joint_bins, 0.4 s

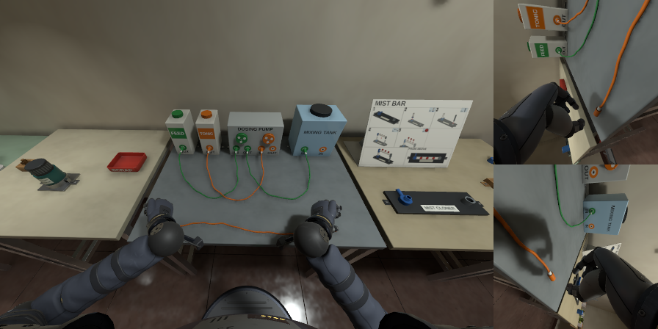R joints -5 20 -33 138 -47 -106 1, 359 -281 71, -2 -75 -66, 100 -3 0, 12, tips 15 28 125, 15 66 125, 7 44 74, -10 40 66, -21 39 59. L joints 6 44 -44 139 -26 -111 22, 371 314 64, 3 75 -66, -100 3 -1, 11, tips 15 -28 124, 15 -65 125, 7 -43 74, -10 -40 66, -21 -39 60. Torso joints 698. Base. Head 0 47. Camera 130 0 589, 68 0 -73, 0 -100 0

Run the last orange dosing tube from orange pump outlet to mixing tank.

109 124 134 112 124 156 142 31 128 128 128 128 128 128 128 128 128 128 128 128 128 128 128 112 120 132 112 116 146 130 29 128 128 128 128 128 128 128 128 128 128 128 128 128 128 128 128 128 128 128 128 128
